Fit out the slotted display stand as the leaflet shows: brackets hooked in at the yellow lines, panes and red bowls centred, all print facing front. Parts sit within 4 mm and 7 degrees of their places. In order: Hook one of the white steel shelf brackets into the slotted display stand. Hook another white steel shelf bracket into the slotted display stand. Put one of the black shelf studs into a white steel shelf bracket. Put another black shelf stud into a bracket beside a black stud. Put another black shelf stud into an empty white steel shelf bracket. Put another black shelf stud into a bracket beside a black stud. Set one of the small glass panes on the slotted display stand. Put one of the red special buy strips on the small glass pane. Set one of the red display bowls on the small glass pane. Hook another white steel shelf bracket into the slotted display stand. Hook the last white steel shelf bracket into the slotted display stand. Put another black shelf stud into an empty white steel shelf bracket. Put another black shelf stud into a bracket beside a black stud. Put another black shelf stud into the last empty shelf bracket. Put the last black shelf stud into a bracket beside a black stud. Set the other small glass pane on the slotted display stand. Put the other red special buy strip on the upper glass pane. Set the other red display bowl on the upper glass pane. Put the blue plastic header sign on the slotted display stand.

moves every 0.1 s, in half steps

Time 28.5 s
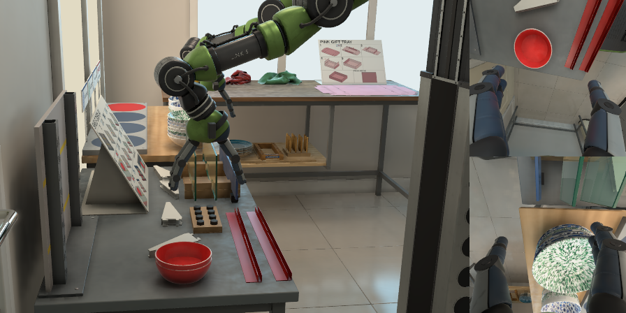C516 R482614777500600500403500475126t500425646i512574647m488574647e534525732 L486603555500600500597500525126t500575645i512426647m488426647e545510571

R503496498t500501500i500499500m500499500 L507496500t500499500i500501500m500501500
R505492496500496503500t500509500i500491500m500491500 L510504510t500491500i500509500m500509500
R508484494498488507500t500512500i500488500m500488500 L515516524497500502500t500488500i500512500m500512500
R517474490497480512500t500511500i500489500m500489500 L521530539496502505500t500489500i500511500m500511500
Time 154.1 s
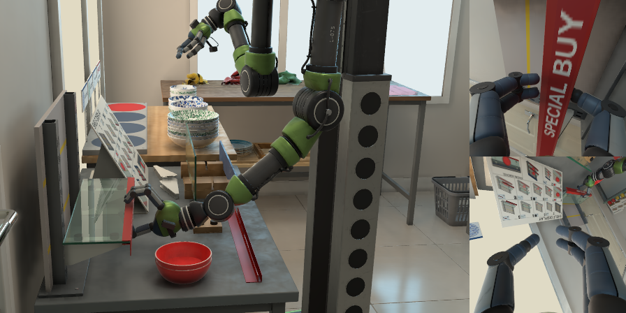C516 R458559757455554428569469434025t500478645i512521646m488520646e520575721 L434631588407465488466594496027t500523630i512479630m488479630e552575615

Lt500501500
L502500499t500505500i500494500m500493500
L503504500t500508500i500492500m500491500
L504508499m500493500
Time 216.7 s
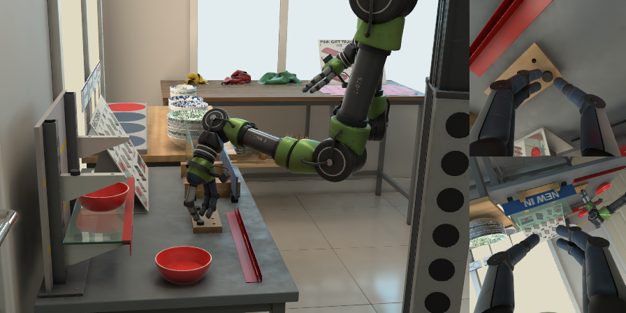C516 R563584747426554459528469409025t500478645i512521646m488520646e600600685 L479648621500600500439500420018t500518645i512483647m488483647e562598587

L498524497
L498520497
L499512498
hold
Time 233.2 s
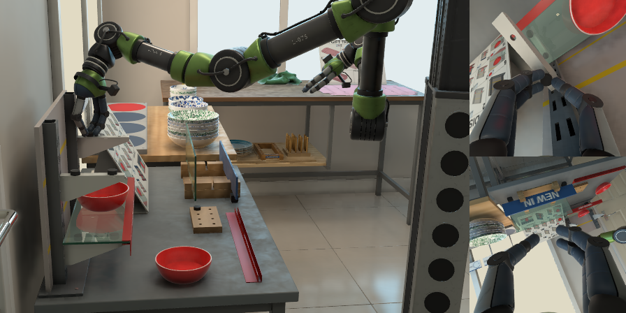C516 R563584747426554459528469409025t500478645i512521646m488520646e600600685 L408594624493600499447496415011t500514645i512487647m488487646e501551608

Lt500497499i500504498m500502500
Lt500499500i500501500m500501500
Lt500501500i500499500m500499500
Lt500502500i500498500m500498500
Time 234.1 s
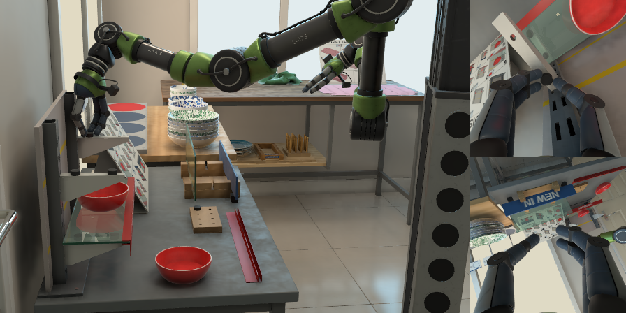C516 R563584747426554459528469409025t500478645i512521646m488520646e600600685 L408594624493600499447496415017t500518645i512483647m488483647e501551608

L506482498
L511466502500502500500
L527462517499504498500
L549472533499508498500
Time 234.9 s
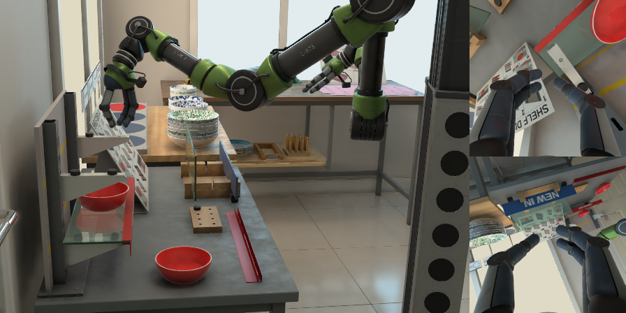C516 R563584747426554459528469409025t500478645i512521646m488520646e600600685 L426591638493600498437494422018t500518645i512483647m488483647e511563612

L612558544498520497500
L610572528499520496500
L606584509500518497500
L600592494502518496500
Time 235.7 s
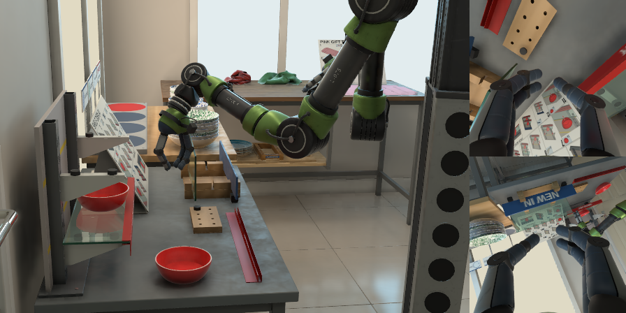C516 R563584747426554459528469409025t500478645i512521646m488520646e600600685 L461622640497600499422497438018t500518645i512483647m488483647e542589603

L579602506502516496500
L573600525502514496500
L557590537499510496500
L543578538500508497500
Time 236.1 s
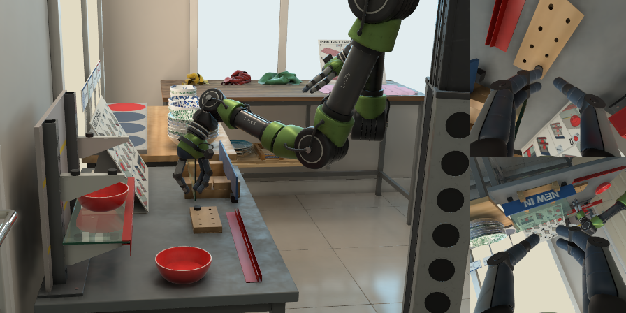C516 R563584747426554459528469409025t500478645i512521646m488520646e600600685 L473640644499600500417499444018t500518645i512483647m488483647e553594598

L526562525
L514548512
L505528504
L502512499
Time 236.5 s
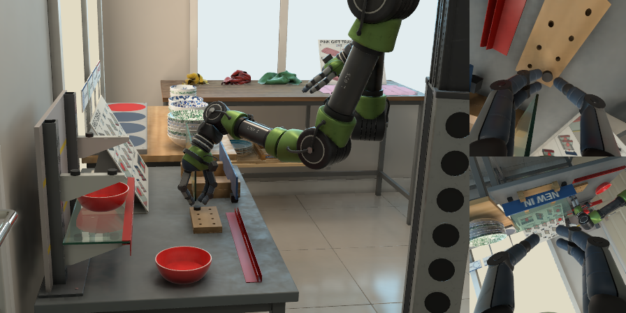C516 R563584747426554459528469409025t500478645i512521646m488520646e600600685 L476648647500600500416500446018t500518645i512483647m488483647e554594598

L500500497500500500500
L500498497
hold
L502500499
L499508498
L497516500500502500500
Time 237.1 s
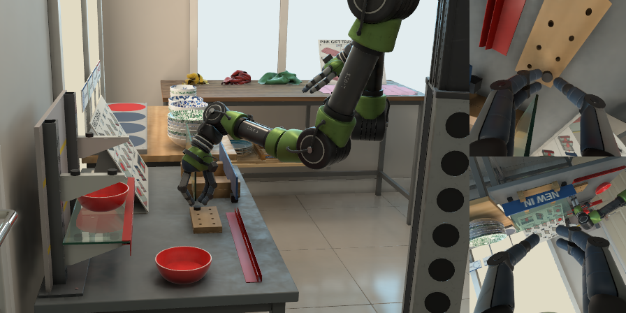C516 R563584747426554459528469409025t500478645i512521646m488520646e600600685 L475648647500600500416500446018t500518645i512483647m488483647e554594598

L496520498
L499518498
L500512497
L502506499
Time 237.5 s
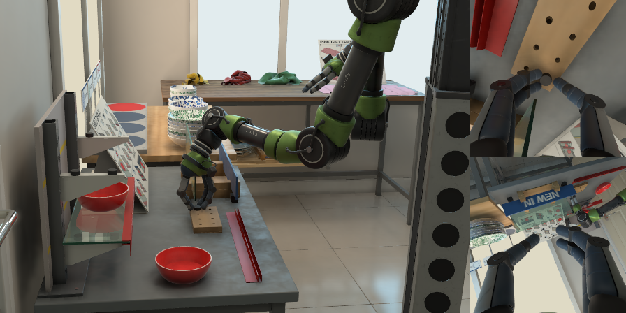C516 R563584747426554459528469409025t500478645i512521646m488520646e600600685 L475651647500600500416500446018t500518645i512483647m488483647e554594599

hold
Lt500496500i500505500m500505500
hold
Lt500495500i500505500m500505500
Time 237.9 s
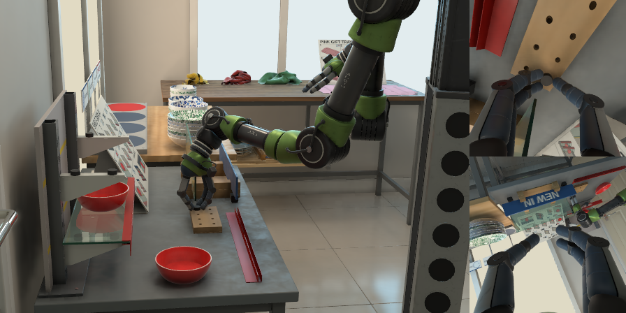C516 R563584747426554459528469409025t500478645i512521646m488520646e600600685 L475651647500600500416500446013t500516645i512485647m488486647e554594599

Lt500501500i500501500m500502500
Lt500497499i500502499m500502499
Lt500495498i500504498m500504498
hold
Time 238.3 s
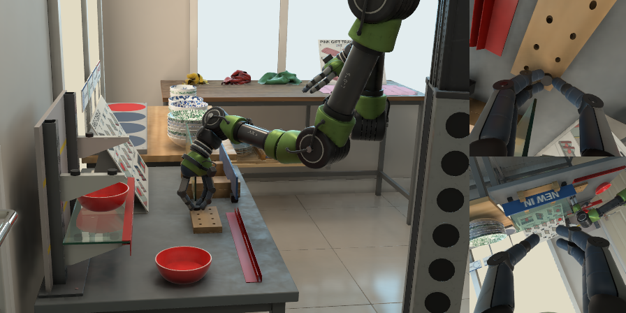C516 R563584747426554459528469409025t500478645i512521646m488520646e600600685 L475651647500600500416500446011t500515645i512486646m488487646e554594599

Lt500495498
Li500504499
hold
hold
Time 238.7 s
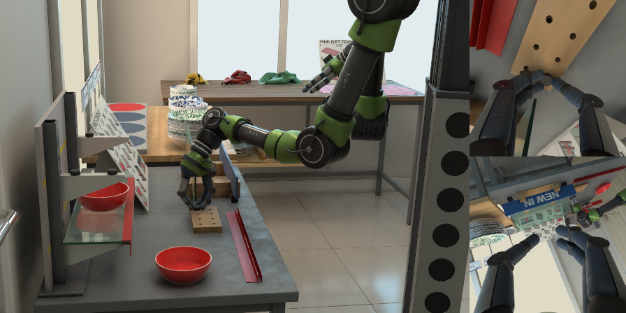C516 R563584747426554459528469409025t500478645i512521646m488520646e600600685 L475652647500600500416500446011t500515645i512487646m488487646e554594599

L503490498
L502476496
L500458493
L494446489500498500500
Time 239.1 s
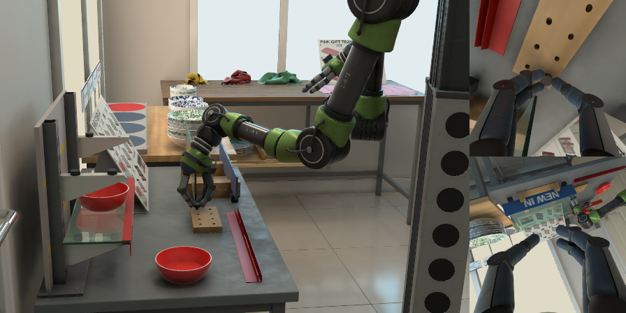C516 R563584747426554459528469409025t500478645i512521646m488520646e600600685 L475648647500600500415500447011t500515645i512487646m488487646e554594598

L483430473500494500500
L469416461500492500500
L454406452500490500500
L444402454502488499500
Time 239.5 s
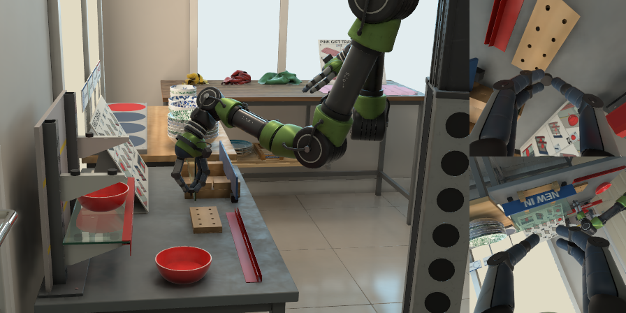C516 R563584747426554459528469409025t500478645i512521646m488520646e600600685 L470635641500600500418500443011t500515645i512487646m488487646e551594598

L435398463500486500500
L433396473499484498500
L432396478499484498500
L432396478499484498500
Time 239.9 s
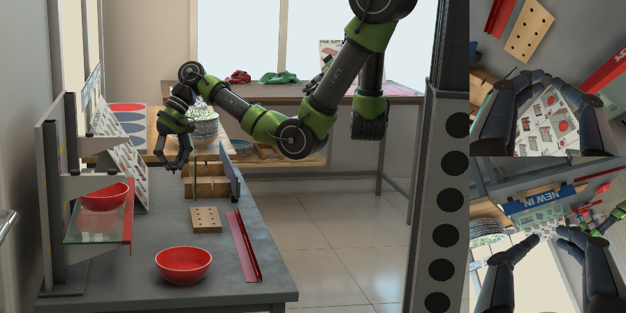C516 R563584747426554459528469409025t500478645i512521646m488520646e600600685 L458617636501600500423501436011t500515645i512487646m488487646e540588602

L432396478500484500500
L432394478500484500500
L432396478498484501500
L429400478498484501500
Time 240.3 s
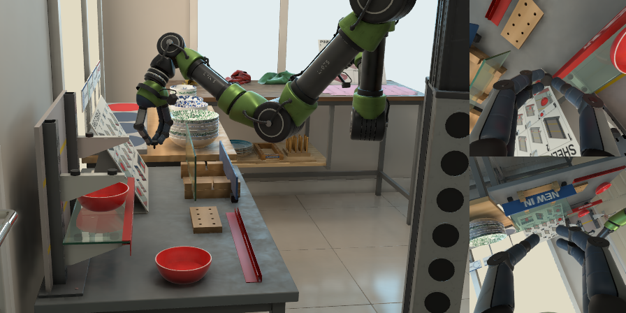C516 R563584747426554459528469409025t500478645i512521646m488520646e600600685 L446599633501600500430501429011t500515645i512487646m488487646e526579606

L422410475498484501500
L417426475500486500500
L422454475501488502500
L435482479501490502500
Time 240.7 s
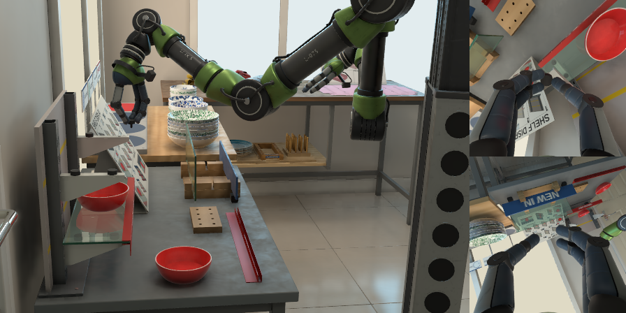C516 R563584747426554459528469409025t500478645i512521646m488520646e600600685 L432585629501600500437501423011t500515645i512487646m488487646e513566608

L458508484
L478520491500496503500
L494520495
hold
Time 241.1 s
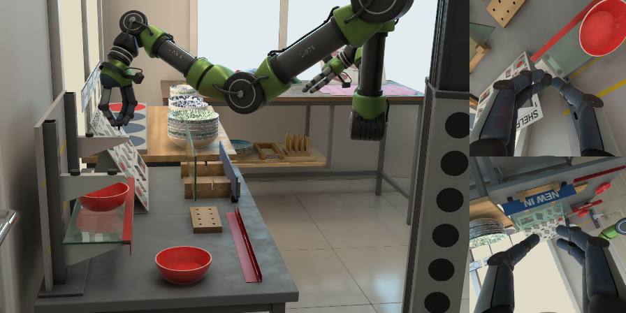C516 R563584747426554459528469409025t500478645i512521646m488520646e600600685 L426588627500600500439500421011t500515645i512487646m488487646e510564608

hold
hold
hold
L503508500
L503516500
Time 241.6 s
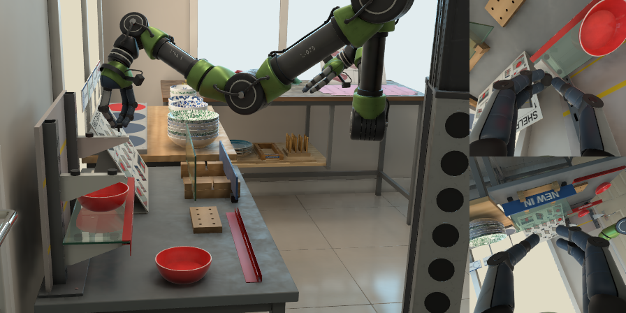C516 R563584747426554459528469409025t500478645i512521646m488520646e600600685 L426589627500600500439500421011t500515645i512487646m488487646e510564608

L503520500
L502518499
L503518498
L503516498
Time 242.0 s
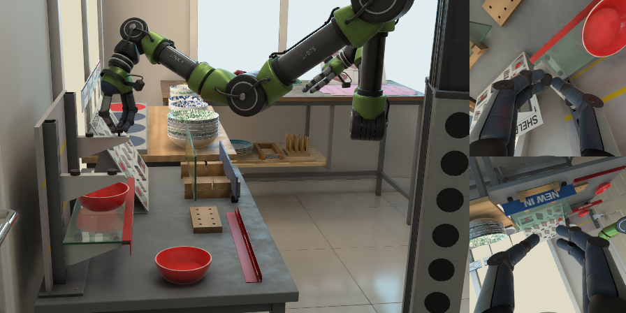C516 R563584747426554459528469409025t500478645i512521646m488520646e600600685 L426592627500600500439500421011t500515645i512487646m488487646e511565607

L503510498
hold
hold
hold
Lt500498499i500502499m500502499
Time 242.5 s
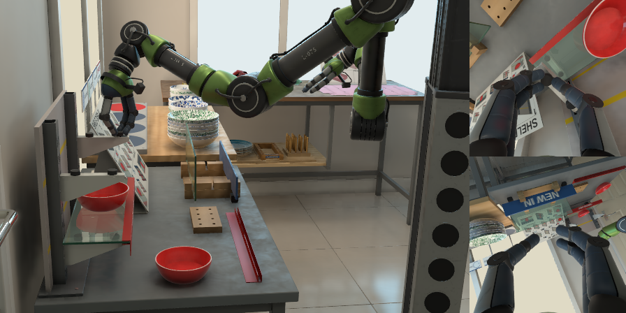C516 R563584747426554459528469409025t500478645i512521646m488520646e600600685 L426594627500600500439500421011t500515645i512487646m488487646e511566607

Lt500499500i500501500m500501500
Lt500501500i500498500m500498500
Lt500503500i500497500m500497500
Lt500502500
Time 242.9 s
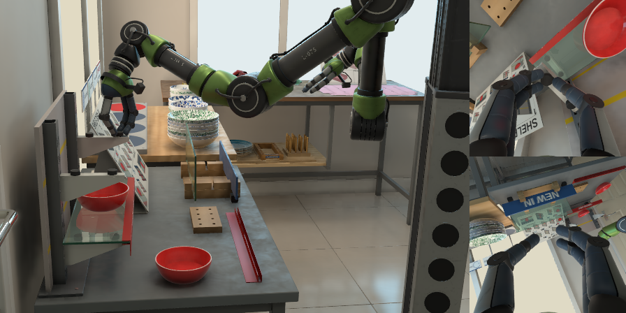C516 R563584747426554459528469409025t500478645i512521646m488520646e600600685 L426594627500600500439500421014t500516645i512485647m488486646e511566607

hold
L502490499502500499500t500499500
L500472500
L502460509504494499500
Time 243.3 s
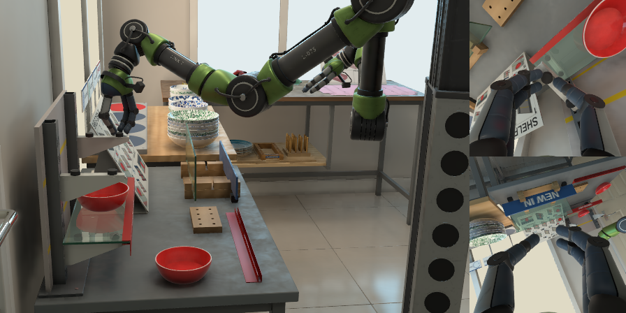C516 R563584747426554459528469409025t500478645i512521646m488520646e600600685 L426592627500600500439500421016t500517645i512484647m488484646e511565607

L501462524507486500500
L502474543512476499500
L504492559515468497500t500501500
L505510568518462494500
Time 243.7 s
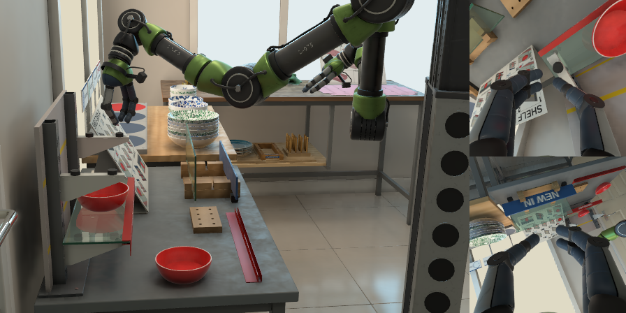C516 R563584747426554459528469409025t500478645i512521646m488520646e600600685 L426587634501600506450506414016t500517645i512484647m488484646e508560610

L507524570519460496500
L505532568519458496500
L507538567521458495500
L509538566521458495500
